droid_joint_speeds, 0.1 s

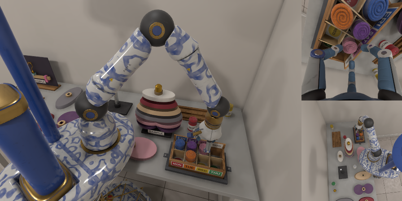R joints 42 37 -14 110 35 37 -109, 367 -327 113, 18 9 -98, 87 45 20, 52, tips 0 -34 147, 30 17 146, -29 17 147. Torso joints 578. Base. Camera -186 -475 740, 62 51 -60, 63 -78 -2

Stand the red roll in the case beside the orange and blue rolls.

[-0.06, -0.04, 0.12, -0.10, -0.25, 0.16, -0.29, 0.63, 0.000, 0.000, 0.000, 0.000, 0.000, 0.000, 0.000, 0.000, 0.000, 0.000, 0.000, 0.000, 0.00]
